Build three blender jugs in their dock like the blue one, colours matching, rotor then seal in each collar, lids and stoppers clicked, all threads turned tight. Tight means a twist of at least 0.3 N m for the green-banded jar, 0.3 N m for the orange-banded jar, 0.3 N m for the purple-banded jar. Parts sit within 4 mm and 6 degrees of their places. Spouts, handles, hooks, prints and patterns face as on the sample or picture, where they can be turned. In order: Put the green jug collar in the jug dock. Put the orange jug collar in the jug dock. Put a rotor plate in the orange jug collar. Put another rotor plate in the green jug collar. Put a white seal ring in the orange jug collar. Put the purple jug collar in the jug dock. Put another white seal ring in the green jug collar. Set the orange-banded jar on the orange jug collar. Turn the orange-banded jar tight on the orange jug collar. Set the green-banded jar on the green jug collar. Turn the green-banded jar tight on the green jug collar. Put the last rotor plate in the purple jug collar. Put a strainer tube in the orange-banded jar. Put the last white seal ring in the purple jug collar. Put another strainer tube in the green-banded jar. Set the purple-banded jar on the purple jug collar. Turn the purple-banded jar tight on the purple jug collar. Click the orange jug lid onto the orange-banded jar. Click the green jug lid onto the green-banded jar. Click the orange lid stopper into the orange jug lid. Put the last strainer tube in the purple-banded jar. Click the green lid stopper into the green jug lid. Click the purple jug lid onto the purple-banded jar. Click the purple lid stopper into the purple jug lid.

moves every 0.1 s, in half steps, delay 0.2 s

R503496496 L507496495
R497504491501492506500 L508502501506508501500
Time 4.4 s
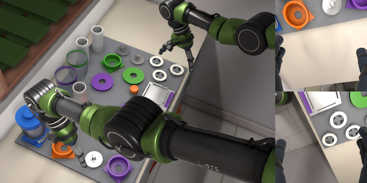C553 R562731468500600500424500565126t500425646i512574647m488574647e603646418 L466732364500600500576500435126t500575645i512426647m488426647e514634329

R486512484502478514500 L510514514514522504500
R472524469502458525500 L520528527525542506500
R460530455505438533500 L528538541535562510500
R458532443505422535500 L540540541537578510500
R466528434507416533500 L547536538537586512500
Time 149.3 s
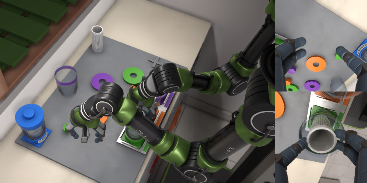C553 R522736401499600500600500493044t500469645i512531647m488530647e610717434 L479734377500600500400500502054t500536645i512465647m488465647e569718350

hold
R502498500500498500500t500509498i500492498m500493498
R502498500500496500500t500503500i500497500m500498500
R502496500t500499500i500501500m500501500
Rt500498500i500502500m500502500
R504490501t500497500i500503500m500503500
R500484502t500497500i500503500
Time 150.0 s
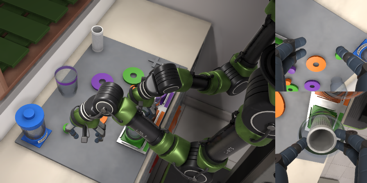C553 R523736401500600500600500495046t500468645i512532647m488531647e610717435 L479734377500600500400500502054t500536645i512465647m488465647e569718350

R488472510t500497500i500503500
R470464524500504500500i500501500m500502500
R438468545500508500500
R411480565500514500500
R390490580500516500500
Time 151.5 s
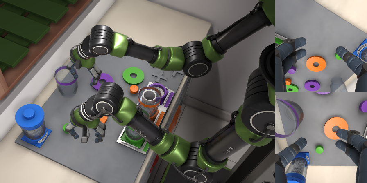C553 R466732441501600500595499468053t500465645i512535647m488534647e565693441 L479734377500600500400500502054t500536645i512465647m488465647e569718350

R441510543499510504500
R470506522
hold
hold
hold
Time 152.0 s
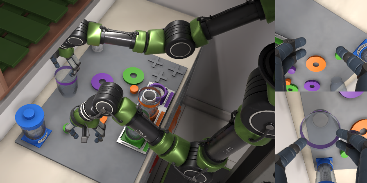C553 R450736452500600500592500460053t500465645i512535647m488534647e554680445 L479734377500600500400500502054t500536645i512465647m488465647e569718350

hold
R504504501t500495500i500504500m500504500
R504512501502500498500t500487500i500512500m500513500
R504528501t500479500i500520500m500521500
R504540499t500482500i500518500m500519500
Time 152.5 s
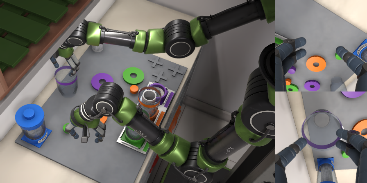C553 R450736452499600500592500460056t500463645i512536647m488536647e554681445 L479734377500600500400500502054t500536645i512465647m488465647e569718350

R504542499
R504532501
R504520501
R504512503
hold
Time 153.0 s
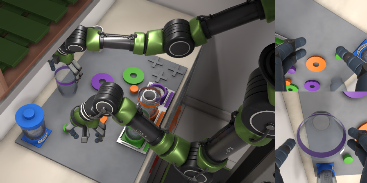C553 R451744452500600501592500460096t500443645i512556647m488556647e553680444 L479734377500600500400500502054t500536645i512465647m488465647e569718350

hold
hold
Rt500505500i500496500m500497500
Rm500496500
Rt500506500i500496500m500496500
Rt500506500i500495500m500496500
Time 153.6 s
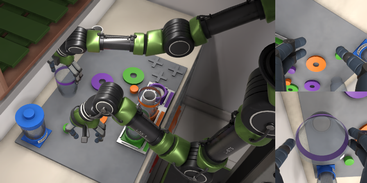C553 R451745452500600501592500460091t500446645i512553647m488555647e553679444 L479734377500600500400500502054t500536645i512465647m488465647e569718350

Rt500506500m500496500
Rt500506500i500495500m500496500
Rt500501500i500501500m500496500
Rt500509500i500494500m500494500
Rt500518499i500487500m500488500
Rt500525497i500480499m500482499
hold
R508492501t500524497i500478499m500479499
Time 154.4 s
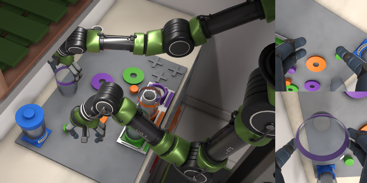C553 R451745452500600501592500460080t500453645i512551646m488551647e553679444 L479734377500600500400500502054t500536645i512465647m488465647e569718350

R515486506
R540472518
R570462533
R603452543
R624446548498500500500
R635450544
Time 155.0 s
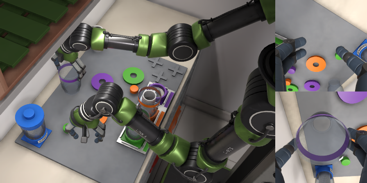C553 R460740457500600501592501460080t500453645i512551647m488551647e563692446 L479734377500600500400500502054t500536645i512465647m488465647e569718350

R638458538
R637472528
R637482520
R636492509
R635498501500502500500
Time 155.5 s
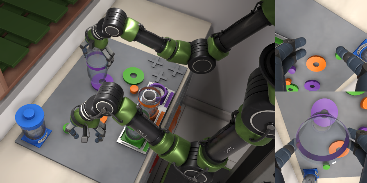C553 R487732464499600500592501460080t500453645i512551647m488551647e586709449 L479734377500600500400500502054t500536645i512465647m488465647e569718350

R637500491
R636500483
R636500475
R635500467
R632500458
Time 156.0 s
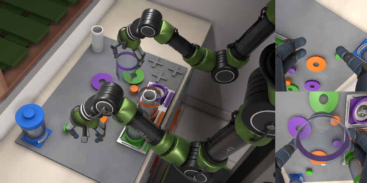C553 R517731463498600500591501459080t500453645i512551647m488551647e612718446 L479734377500600500400500502054t500536645i512465647m488465647e569718350

R625500455498500498500
R600500459
R570500468
R535500481
R515500492
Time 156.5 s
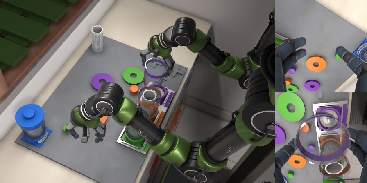C553 R543731454499600500591501459080t500453645i512551647m488551647e636719444 L480734377500600500400500502054t500536645i512465647m488465647e569718350

hold
hold
hold
hold
hold
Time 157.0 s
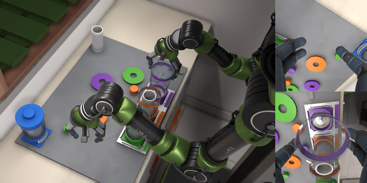C553 R546731453500600499591500459080t500453645i512551647m488551647e637719444 L479734377500600500400500502054t500536645i512465647m488465647e569718350

hold
R500500498
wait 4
L502500500
Re504492501 Le502492498
Re508482499 Le507484497
R502500498e514472500 Le511476496
